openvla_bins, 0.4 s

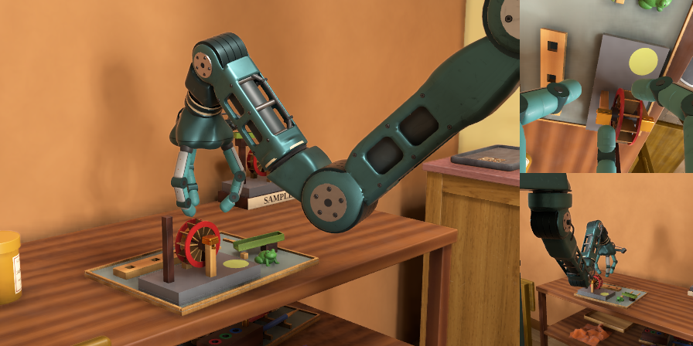R -91 47 1177, 0 98 20, 48 18 -86, 52, tips 0 -35 152, 30 17 152, -29 17 152. Camera 412, 0 -98 -21

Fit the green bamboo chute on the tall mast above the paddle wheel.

151 130 154 128 183 139 91 128 129 128 127 128 128 128 128 128
